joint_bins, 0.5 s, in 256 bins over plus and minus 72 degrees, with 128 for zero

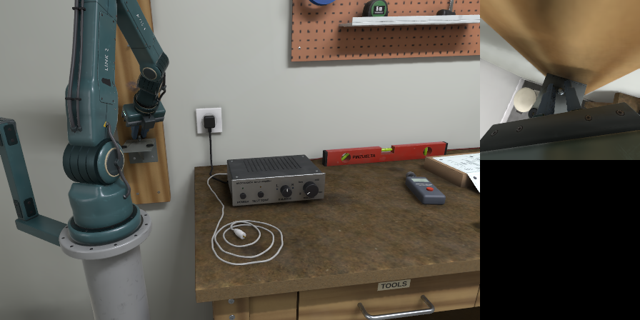R joints -13 11 136 -31 5 -43, 333 221 1005, 27 59 -77, 91 -42 0, 19. Camera -396 -538 1271, 82 46 -34, 48 -88 -3

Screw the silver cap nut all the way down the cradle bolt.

135 136 118 114 147 107 45
